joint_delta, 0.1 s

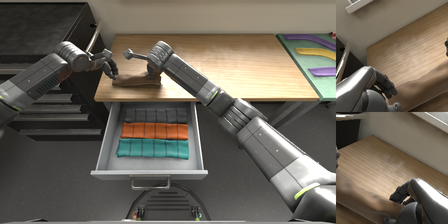R joints 63 0 -56 70 21 -73 58, 620 80 844, 5 21 -98, 100 0 5, 22, tips 15 29 124, 21 64 125, 4 67 125, -13 63 122, -28 63 109. L joints 66 48 -64 87 54 -54 43, 621 245 844, 6 -21 -98, -100 0 -6, 15, tips 15 -33 124, 21 -63 125, 4 -64 125, -13 -62 122, -27 -64 109. Torso joints 246. Base. Head 0 52. Camera 109 2 1321, 55 0 -84, 0 -100 0

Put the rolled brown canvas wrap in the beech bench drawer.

R499500500499499501500485t500503500i500499500m500501500r500498499l500499500 L500500500500500500500515t500511501i500489501m500489501r500487502l499487502 B500500500 E499500
